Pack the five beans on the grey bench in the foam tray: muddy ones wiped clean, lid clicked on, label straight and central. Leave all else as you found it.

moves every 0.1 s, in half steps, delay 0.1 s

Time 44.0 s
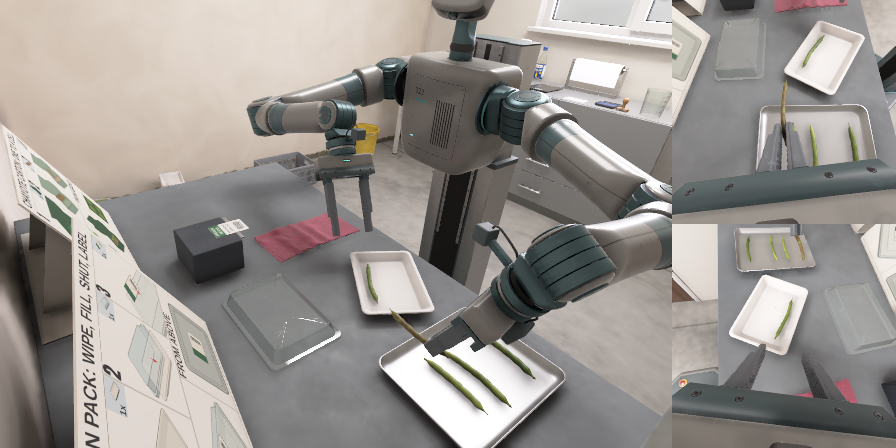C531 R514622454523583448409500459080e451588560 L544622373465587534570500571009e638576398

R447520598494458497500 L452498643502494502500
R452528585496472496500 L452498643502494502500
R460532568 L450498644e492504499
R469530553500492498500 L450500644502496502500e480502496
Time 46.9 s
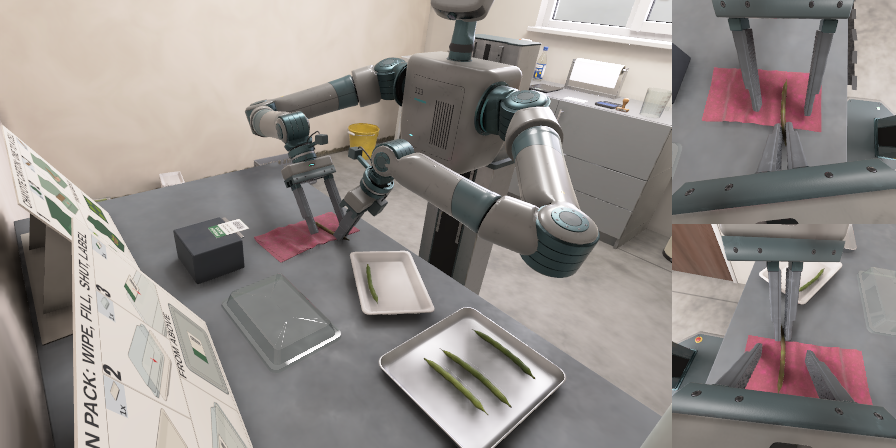C531 R503636475538580453422500437080e447599584 L509637470465589527561500579009e599589400

L502500502
hold
hold
R502502502500500500490
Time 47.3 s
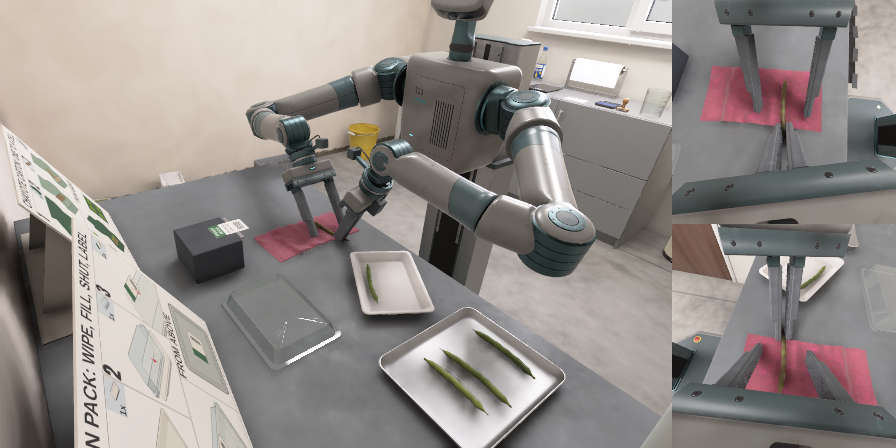C531 R503637475538580453422500437080e447599584 L509637470465590527561500580009e599589400

R502502502500500500490
R502502502500500500490
hold
R502502502502500502490
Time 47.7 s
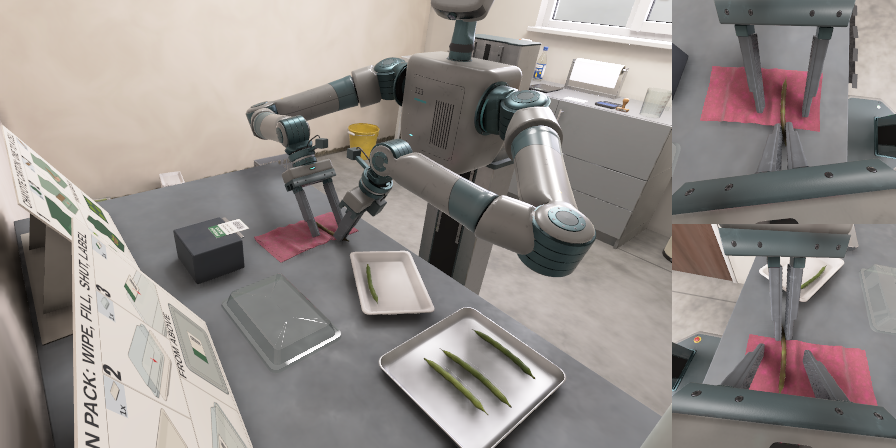C531 R503637475538579453422500437070e448599585 L509637470465590527561500579009e599589400

R500502502502500502490
R500502502500500502490
R500502502500500500490
R502502502500500500490
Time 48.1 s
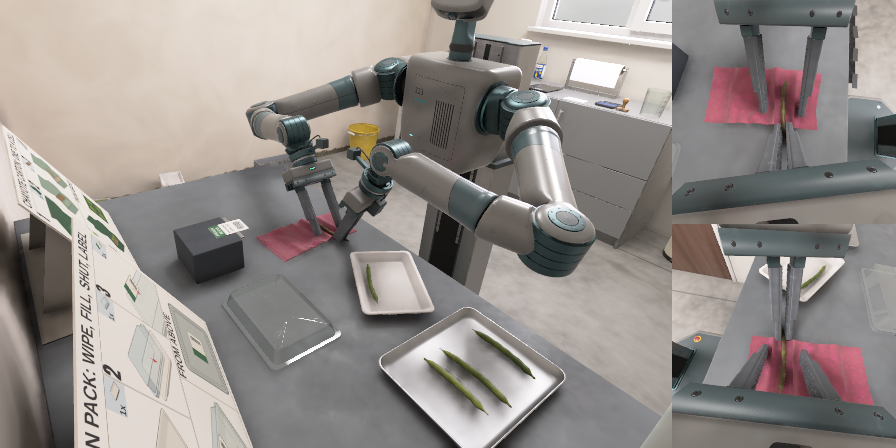C531 R503637475538580453422500437050e447599584 L509637470465590527561500579009e599589400

R502502502500500500490
R502502502500500500490
R500502502500500500490
R500502502500500500490
